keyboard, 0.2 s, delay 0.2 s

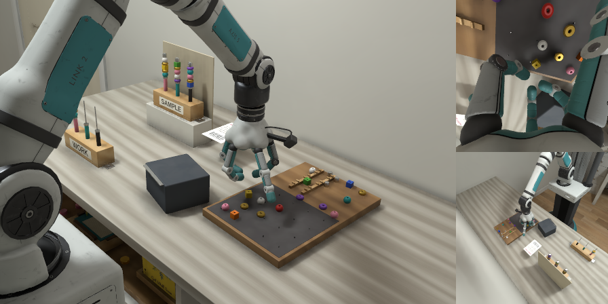R 62 556 960, 0 100 0, -100 0 -9, 23, tips 0 -19 133, 112 -37 129, 11 16 132, -11 15 133, -111 -36 131. Base. Camera 622, 2 46 89, 100 -3 0

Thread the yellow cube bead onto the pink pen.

> f1
